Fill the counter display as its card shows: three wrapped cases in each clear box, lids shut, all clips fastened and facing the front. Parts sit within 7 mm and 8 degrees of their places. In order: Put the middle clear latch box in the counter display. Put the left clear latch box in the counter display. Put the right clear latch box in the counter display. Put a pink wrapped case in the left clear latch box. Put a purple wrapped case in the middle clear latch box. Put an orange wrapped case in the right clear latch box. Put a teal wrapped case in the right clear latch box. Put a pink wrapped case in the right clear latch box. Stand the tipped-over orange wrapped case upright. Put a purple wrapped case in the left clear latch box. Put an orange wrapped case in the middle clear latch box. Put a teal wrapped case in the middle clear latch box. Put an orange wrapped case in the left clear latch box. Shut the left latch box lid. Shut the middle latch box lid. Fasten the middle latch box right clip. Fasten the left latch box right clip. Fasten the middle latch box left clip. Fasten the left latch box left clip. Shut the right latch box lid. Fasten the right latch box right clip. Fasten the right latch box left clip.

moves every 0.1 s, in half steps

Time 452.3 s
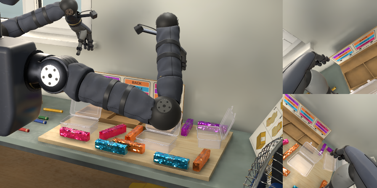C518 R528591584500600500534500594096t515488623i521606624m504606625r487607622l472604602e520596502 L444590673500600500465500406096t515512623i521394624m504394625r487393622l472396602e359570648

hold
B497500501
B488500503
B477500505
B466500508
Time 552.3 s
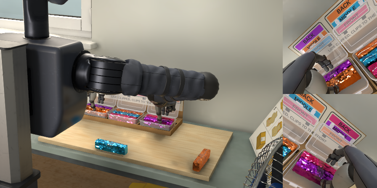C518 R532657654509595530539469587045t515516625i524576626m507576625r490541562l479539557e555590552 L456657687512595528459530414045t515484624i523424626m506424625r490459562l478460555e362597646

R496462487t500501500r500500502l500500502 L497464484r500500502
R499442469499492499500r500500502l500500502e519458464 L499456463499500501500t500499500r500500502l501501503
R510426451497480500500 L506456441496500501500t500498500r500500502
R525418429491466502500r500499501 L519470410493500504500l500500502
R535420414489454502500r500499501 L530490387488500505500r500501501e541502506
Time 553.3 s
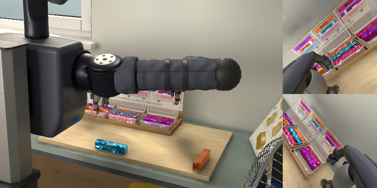C518 R542624623496598520490480597044t515517625i524576626m507576625r490540566l478539559e561570512 L464647647507598516459518411044t515483624i523423626m506423625r490460566l479461560e376596647

R532472431492460500500 L524500419493500504500
R537490418489452497500 L527502405491500505500
R541514406487444495500 L531502391490500504500e585524480
R543540399489440494500 L533502381488500505500e595528471
R542564400490442492500 L535502374488498505500e601530463
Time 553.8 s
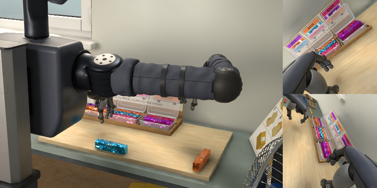C518 R552624600494599509447489584044t515517625i524576626m507576625r490540566l478539559e558574499 L472648619503600508458509409044t515483624i523423626m506423625r490460566l479461560e396602643

R542580403490444492500 L533508378488498505500e598526457
R540586407490446492500 L531516391490500504500e587520453
R535584417493452493500 L522522423491500502500e557520462
R528580429495460491500 L509528459e523530471
R518564454496472493500 L502522485e502528485
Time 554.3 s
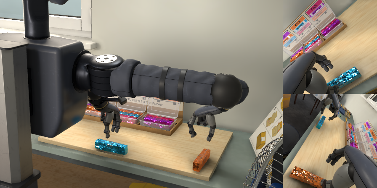C518 R562647575498600501414498551044t515517625i524576626m507576625r490540566l478539559e558576496 L478652594500600500459500409044t515483624i523423626m506423625r490460566l479461560e415609632

R508546479497486497500 L500510497
R502528493
hold
hold
hold
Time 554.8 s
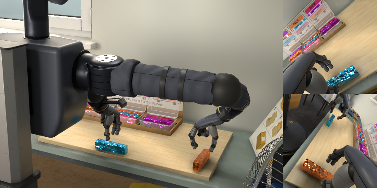C518 R563654572499600500411499546044t515517625i524576626m507576625r490540566l478539559e558577498 L479654594500600500459500409044t515483624i523423626m506423625r490460566l479461560e415611631

hold
R500500500
R500506500t500505500i500495500m500495500 L500506500t500495500i500506500m500505500
R500522500500498500500 L497522500e489526491
R497534500t500505500i500495500m500495500 L497534500t500495500i500506500m500505500e482544484
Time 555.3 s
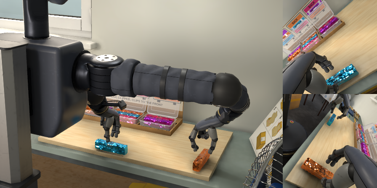C518 R563657572500600500411500545035t515521625i524572626m507572625r490540566l478539559e558577499 L478657594500600500459500409035t515479624i523429626m506428625r490460566l479461560e414613631

R497534500t500505500i500494500m500495500 L499536501t500496500i500506500m500505500e481546482
R499528501t500504500i500495500m500495500 L499528501501500501500t500496500i500506500m500505500e484538482
R500514500t500505500i500494500m500495500 L499514501t500496500i500506500m500505500
R500504500t499505500i500494500m500495500 L500504500500500500500t500495500i500506500m500505500
Rt499502500i500499500m500495500 Lt500500499i500501500m500505500
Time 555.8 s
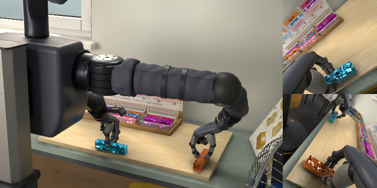C518 R563661573500600500411500545024t515526625i524565626m507566626r490540566l478539559e559577501 L478662594500600500459500409025t515475625i524435626m506435626r490460566l479461560e410620627

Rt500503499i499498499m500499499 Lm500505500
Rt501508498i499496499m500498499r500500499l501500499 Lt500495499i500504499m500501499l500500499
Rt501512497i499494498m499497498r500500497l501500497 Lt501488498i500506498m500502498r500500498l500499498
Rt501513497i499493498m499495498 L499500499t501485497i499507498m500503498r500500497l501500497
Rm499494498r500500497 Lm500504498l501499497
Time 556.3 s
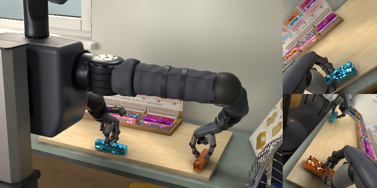C518 R563662573500600500411500545022t515527624i524564625m506565625r490540563l479539557e559577501 L478662594500600500459500409022t515473624i524436626m506435625r490460564l479461557e410621627

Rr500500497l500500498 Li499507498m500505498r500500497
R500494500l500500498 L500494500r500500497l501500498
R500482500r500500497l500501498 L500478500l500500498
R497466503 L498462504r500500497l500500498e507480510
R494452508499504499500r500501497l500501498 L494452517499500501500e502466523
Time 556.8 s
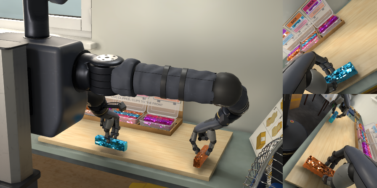C518 R562656573500600500411500545022t515527624i524564625m506565625r490540560l479540554e559577500 L478656595500600500459500409022t515473624i524437626m506436625r490460560l479460554e411619628

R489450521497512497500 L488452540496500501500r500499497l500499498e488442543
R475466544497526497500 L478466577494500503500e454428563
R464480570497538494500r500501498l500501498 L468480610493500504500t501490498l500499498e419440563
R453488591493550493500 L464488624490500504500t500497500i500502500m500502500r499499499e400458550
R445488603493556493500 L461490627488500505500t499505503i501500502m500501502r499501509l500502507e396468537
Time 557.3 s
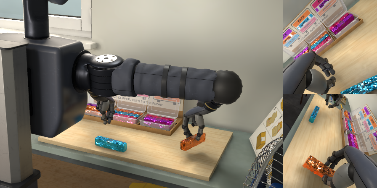C518 R554649590504600495431507572022t515527624i524564625m506565625r490542557l478542551e559576502 L471649620496600493459492409004t516462622i523444624m506441623r490459557l479459552e396604642

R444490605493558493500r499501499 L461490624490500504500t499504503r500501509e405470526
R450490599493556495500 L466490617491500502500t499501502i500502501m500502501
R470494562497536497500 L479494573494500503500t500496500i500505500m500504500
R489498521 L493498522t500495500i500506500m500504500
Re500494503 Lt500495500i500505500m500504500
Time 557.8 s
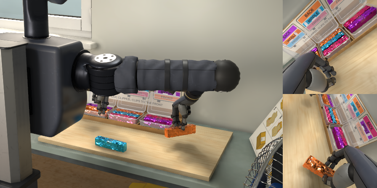C518 R545648607505599489458512590022t515527624i524564625m506565625r490542556l478542551e562572516 L465648640494599487459486410000t515462624i524448626m506445625r490460566l478461559e379599647

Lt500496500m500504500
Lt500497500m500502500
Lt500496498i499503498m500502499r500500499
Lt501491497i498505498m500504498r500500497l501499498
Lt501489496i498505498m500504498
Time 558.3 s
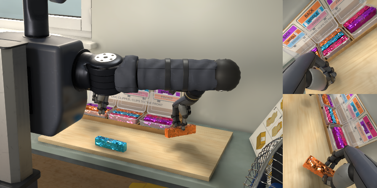C518 R545648607505599490458512590022t515527624i524564625m506565625r490542556l478542551e562571516 L465648640494599487459486410000t515457624i523450625m506449624r490460564l479461558e379598646

Lt501497499i500502499m500501500
R497494506500502500500 L502500493t500502500i500498500m500497501
R492488515499508499500 L502500487501500499500t500513502i502487502m500487502r500500501l500500501
R483486535496518498500 L505500482t500522501i501478501m500481501r500500502l500500502
R472488555496532498500 L508500476501502499500t500522501i500479500m500479500
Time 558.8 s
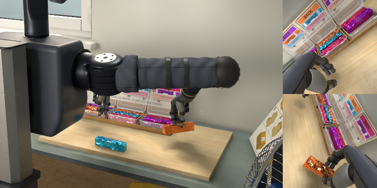C518 R543646612504599487467514593022t515527624i524564625m506565625r490542556l478542551e562570520 L466647636495599488459487410023t515472625i525434627m506434626r490460565l479460559e381599646

R461490579493544498500 L512502465504502499500t500515499i499486498r500500502
R453494597492554500500 L514502453504502499500i499493499l500501501
R448494606492560500500e471468632 L517502444506502497500
R448494606490562501500e456470637 L518500443506502497500
R454498595490558501500 L520500439506502497500
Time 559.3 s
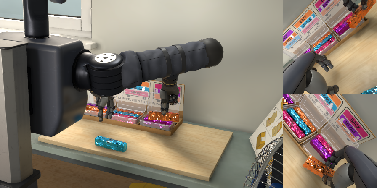C518 R530644638495597478518523596022t515527624i524564625m506565625r490542556l478542551e556563551 L470648623496600493457492410044t515483624i524424625m506424625r490460566l479461560e390602644

R461504579493548501500 L520502436506502497500
R473510554499532501500 L520504436506504497500
R484516528499518501500 L520506439506504497500e549508483
R494514511500508500500 L517508441504502496500
L515510446503502497500
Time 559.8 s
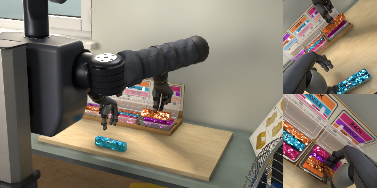C518 R524647649490597477538525589022t515527624i524564625m506565625r490542556l478542551e548564567 L476649606499600498455498411044t515483624i524424625m506424625r490460566l479461560e403605639

L513512458504502499500
L508514474
L504516486
L503518492
L502512496
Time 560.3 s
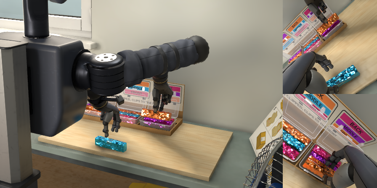C518 R524647649490597477538525589022t515527624i524564625m506565625r490542556l478542551e548564567 L478654600500600500454500411044t515483624i524424625m506424625r490460566l479461560e409609635

hold
hold
R499512499499502501500 L497518500t500498500i500502500m500502500
R499524499496504501500 L497534500500500497500t500495500i500505500m500505500
R501520504499502501500 L499538501i500505500m500505500e493510498
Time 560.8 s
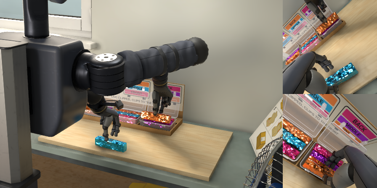C518 R524651648489596476539527588022t515527624i524564625m506565625r490542556l478542551e547566568 L477659600501600500454500411038t515480624i524427625m506427625r490460566l479461560e408611635

R505508512504500499500 L501530501t500496500i500505500m500505500
R501510501516500491500 L500516500t500497500i500505500m500505500
R496516487528500486500 L499506499t500497500i500505500m500505500
R492522483530500489500e518506473 Lt500497500i500505500m500505500
R491526484526500493500e512516484 Lt500497500i500505500m500505500
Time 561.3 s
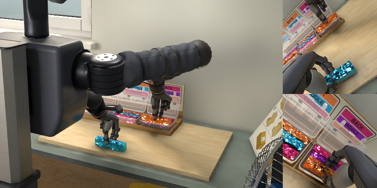C518 R524655648497600495540506591022t515527624i524564625m506565625r490542556l478542551e550567565 L477662600501600500454501411026t515476624i524434626m506434626r490460566l479461560e407612634

R495518491514500495500t500512497m500496499r500501500 Lt500496500i500506500m500505500
R499506499506500497500 Lt501500500i500501500m500501500
Lt500495499i500502499m500502499r500500499l500500499
Lt501490498i499503498m500503498r500500497l500500497
Lt501488497i499505498m500505497l501500497
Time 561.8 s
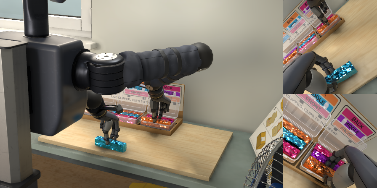C518 R524657647498600500540501592022t514527624i523564625m506565625r490543556l478542551e551569564 L477662601501600500454500411023t515474624i524436625m506436625r491460564l479461558e407612634

L500496500m500505498r500500497
L500484500t501489498i499506499r500500497l501499497
L499468501m500506499
L498454510t500490498r500500497l500500498
L493450525499500501500m499506498r500500497l500500498
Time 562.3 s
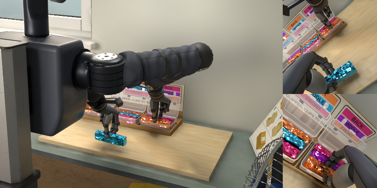C518 R524657647498600499540501592022t514527624i523564625m506565625r490543556l478542551e551569564 L477654602501600500454500411022t515474624i523436625m507436626r491460560l479461555e407609636

L481462560496498504500
L471476593491498505500t501489497r499499498l500499498
Rt501512497m500495498 L465486613490498504500e410464541
L463488620490498504500
L463488620490498504500m500505498r500499498l500499499
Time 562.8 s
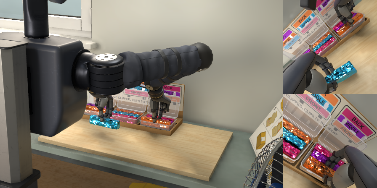C518 R524657647498600499540501592022t514527624i523564625m506565625r490543556l478542551e551569564 L469649629496600492456491411022t515474624i523436625m506437625r490459558l479460552e388601645

L464488619491496505500
L463488620491496505500
L463488620490498504500t500489498r500498499l500499499e444470507
L463488620490498504500
L463490617491498505500
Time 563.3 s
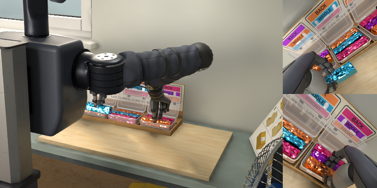C518 R524657647498600499540501592022t514527624i523564625m506565625r490543556l478542551e551569564 L459646662492598482459480411022t515474624i523437625m506437625r490457556l478458551e371594648

L466496609491498505500
L471498593493498504500
L481508563496498501500
L490514533
L497512511
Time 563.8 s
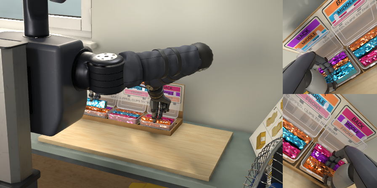C518 R524657647498600499540501592022t514527624i523564625m506565625r490543556l478542551e551569564 L453647680490597476461474412022t515474624i523437625m506437625r490457556l478458551e369593648

hold
Rt502512497
hold
Rt502509498i500495499m500496498 L499502499
R500500500t500503500i500498500m500499500 L499512501493500495500
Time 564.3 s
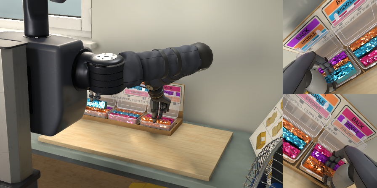C518 R524657647498600499540501592022t515527624i524564625m506565625r490543556l478542551e551569564 L453648680491597476460474412022t515474624i523437625m506437625r490457556l478458551e369593648

Rt499499500i500501500m500501500 L498522504488502492500
Rt499498500i500502500m500502500 L501518507492502494500
R500496500t500497500i500504500m500504500 L502508509502500496500
R500480500t500496500i500505500m500505500 L500508500516500491500
R499462499501500499500t500492500i500510500m500509500r500498503l501498502 L495516488527500489500e458510492
